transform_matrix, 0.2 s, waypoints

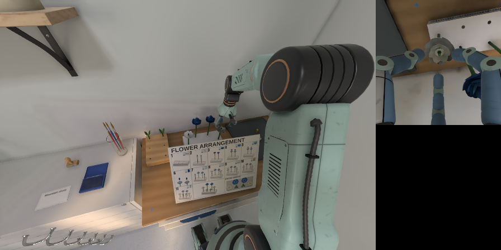R 474 -148 988, 1 0 -100, 69 72 1, 46, tips 0 -31 146, 27 15 146, -27 16 147. Base. Camera 50 187 1509, 66 -20 -72, -28 -96 0
matrix: -0.719 0.695 0.014 0.474 0.695 0.719 0.003 -0.148 -0.008 0.012 -1.000 0.988; gripper: 0.046; thumb: 0.000 -0.031 0.146; index: 0.027 0.015 0.146; middle: -0.027 0.016 0.147
base: 0.000 0.000 0.000

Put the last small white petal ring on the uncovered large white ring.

matrix: -0.700 0.714 0.010 0.477 0.714 0.700 0.004 -0.167 -0.004 0.010 -1.000 1.002; gripper: 0.047; thumb: 0.000 -0.032 0.146; index: 0.027 0.016 0.146; middle: -0.026 0.015 0.147
